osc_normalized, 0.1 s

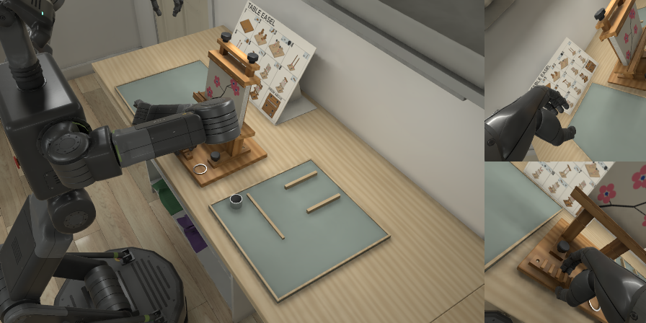R 355 -6 902, 2 2 -100, 100 5 2, 31, tips 15 23 124, 23 69 125, 7 69 125, -10 41 57, -22 41 52. L 497 344 1191, 0 0 -100, -87 50 0, 37, tips 15 -21 124, 21 -73 125, 4 -73 125, -12 -73 122, -27 -75 109. Base. Camera -40 -1010 1887, 37 61 -70, 85 -53 0

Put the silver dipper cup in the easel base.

[-0.002, -0.005, 0.006, 0.000, 0.000, 0.000, 0.30, 0.000, -0.016, 0.001, 0.000, 0.018, 0.000, 0.000, 0.016, 0.000, 0.001, 0.000, 0.009, 0.005, -0.005, 0.011, 0.000, 0.000, 0.000, 0.000, 0.000, 0.000, 0.23, 0.000, 0.000, 0.000, 0.000, 0.000, 0.000, 0.000, 0.000, 0.000, 0.000, 0.000, 0.000, 0.000, 0.000, 0.000, 0.000, 0.000, 0.000]
